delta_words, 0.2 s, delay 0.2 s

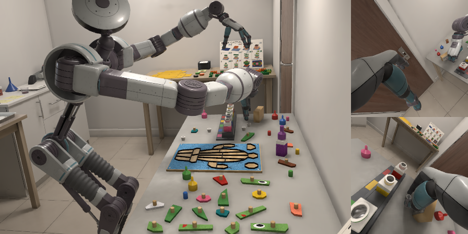R 329 532 1688, 0 100 0, 12 0 99, 6, tips 22 39 153, 24 77 155, 9 54 93. L 340 202 2026, 0 100 0, -88 0 48, 119, tips 22 14 152, 30 -130 154, 6 -130 154. Base. Camera 557, -2 29 96, 100 8 0

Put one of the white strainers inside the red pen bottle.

R right 0 close 6t501511496i502489496m500499496 B500500500
